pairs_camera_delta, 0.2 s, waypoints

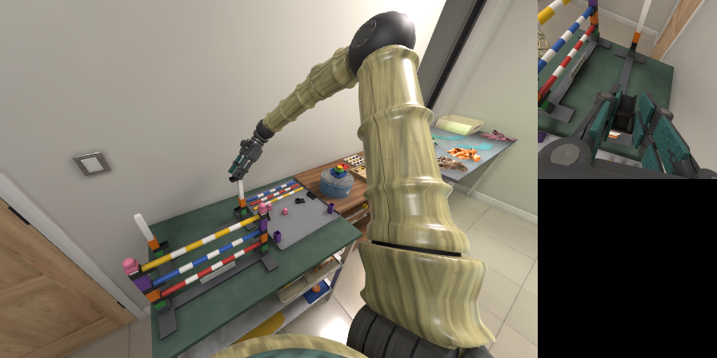R -144 -28 797, -57 82 7, -59 -46 66, 26. Base. Camera 745, 0 -82 -57

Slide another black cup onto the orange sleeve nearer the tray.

position x=+0 y=+62 z=+44 rotation rx=-0.4 ry=-0.5 rz=-0.1 grip=-7 | base forward=+1 left=+0 turn_left=+0.0
